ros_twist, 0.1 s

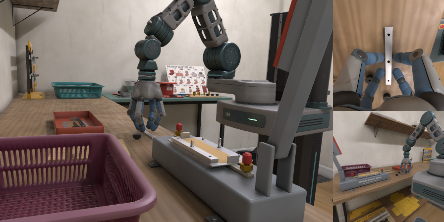R 411 -172 30, 0 0 -100, -60 80 0, 34, tips 0 -27 158, 27 0 157, 0 27 157, -27 0 158. Camera 871 664 230, -54 -83 -15, -84 54 3

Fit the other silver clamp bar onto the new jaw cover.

twist: {linear: {x: 0.002, y: -0.001, z: -0.036}, angular: {x: 0.00, y: 0.00, z: 0.00}}
gripper: {position: 0.035}
thumb: {thumb_x: 0.000, thumb_y: 0.000, thumb_z: 0.000}
index: {index_x: 0.000, index_y: 0.000, index_z: 0.000}
middle: {middle_x: 0.000, middle_y: 0.000, middle_z: 0.000}
ring: {ring_x: 0.000, ring_y: 0.000, ring_z: 0.000}
